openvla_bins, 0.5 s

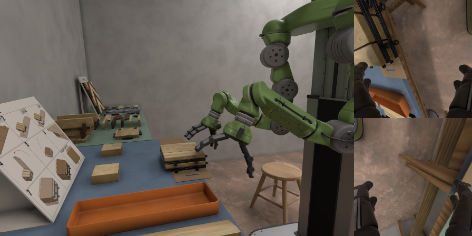R 124 130 1163, -43 90 12, -82 -33 -46, 126, tips 18 -88 138, 18 88 138, -18 88 138, -18 -88 138. L 152 152 738, -42 90 8, 90 43 -7, 126, tips 18 96 131, 18 -95 133, -18 -96 133, -18 95 133. Base. Camera 1125, -4 -98 -19

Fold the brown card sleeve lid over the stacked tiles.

111 135 119 109 150 129 255 128 128 128 128 128 128 128 128 128 128 128 128 130 139 135 132 122 128 254 128 128 128 128 128 128 128 128 128 128 128 128 128 128 128
